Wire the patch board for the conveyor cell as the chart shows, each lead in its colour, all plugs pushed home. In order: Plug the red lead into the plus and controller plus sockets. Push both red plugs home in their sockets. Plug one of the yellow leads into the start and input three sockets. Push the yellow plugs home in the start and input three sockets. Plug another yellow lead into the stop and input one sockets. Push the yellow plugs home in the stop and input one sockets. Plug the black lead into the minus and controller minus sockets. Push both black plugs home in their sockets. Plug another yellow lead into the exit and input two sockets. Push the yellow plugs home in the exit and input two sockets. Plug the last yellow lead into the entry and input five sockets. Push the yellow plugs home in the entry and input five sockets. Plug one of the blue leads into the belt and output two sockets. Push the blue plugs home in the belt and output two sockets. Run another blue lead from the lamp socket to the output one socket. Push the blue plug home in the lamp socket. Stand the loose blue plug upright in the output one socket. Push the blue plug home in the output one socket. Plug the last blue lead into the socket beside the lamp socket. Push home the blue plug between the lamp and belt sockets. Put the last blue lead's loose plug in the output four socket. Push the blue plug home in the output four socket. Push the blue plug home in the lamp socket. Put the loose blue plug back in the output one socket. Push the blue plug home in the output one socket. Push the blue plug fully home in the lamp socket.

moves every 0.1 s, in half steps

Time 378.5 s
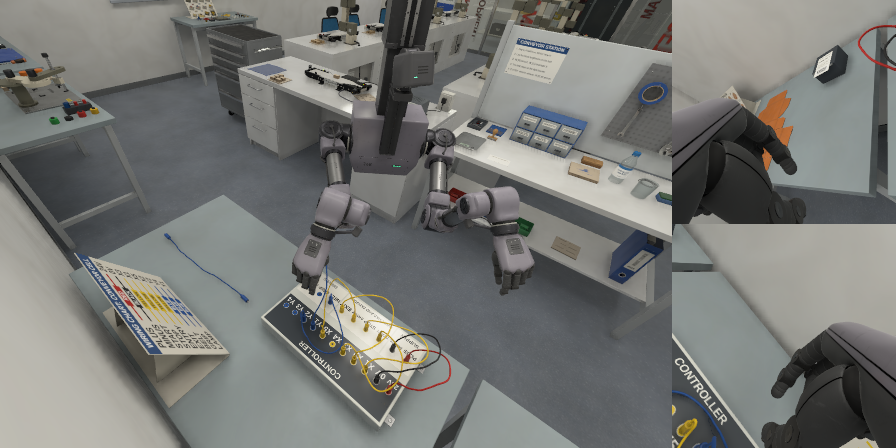C543 R499668366488599496464492407012t515527624i522565625m505544574r489540566l473538560e521675450 L623661364523596482502518598011t515472624i522435626m505457574r489460566l473462559e605677449

R507460500501500533500 L480502453507498493500
R506472501502500525500 L488502465504498495500
R503488501502500513500 L494502480
R500496500 L498500494499500498500
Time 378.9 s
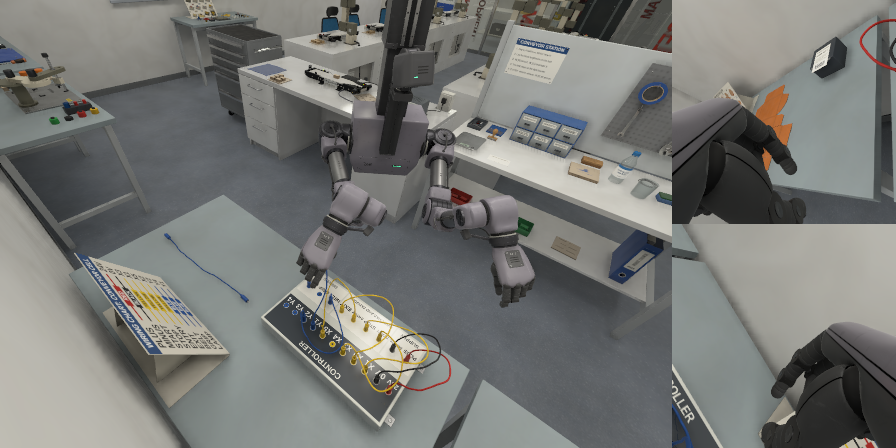C543 R499661367470595497466487407012t515527624i522565625m505544574r489540566l473538560e526671450 L620661356527595487500514599011t515472624i522435626m505457574r489460566l473462559e603670446

hold
L500502500500500500500
hold
hold
B500499499
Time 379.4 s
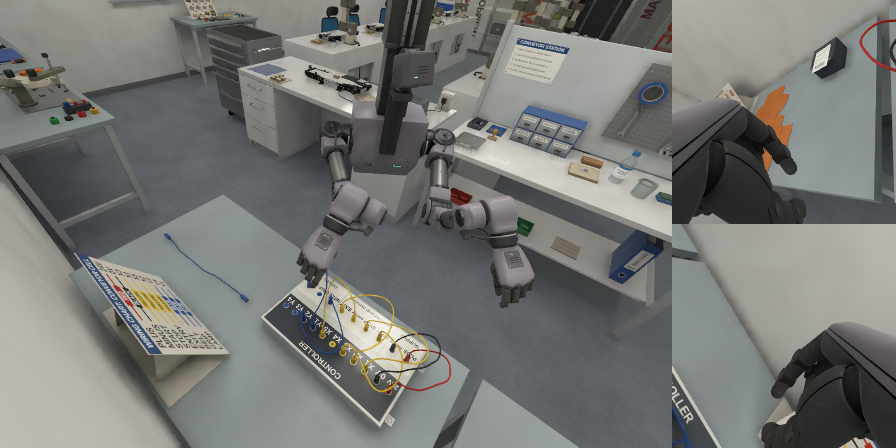C543 R499661367470595497466486407012t515527624i522565625m505544574r489540566l473538560e526671450 L620661356527595486500514599011t515472624i522435626m505457574r489460566l473462559e603670446

B499494494
B496485486
B493474475
B490463463
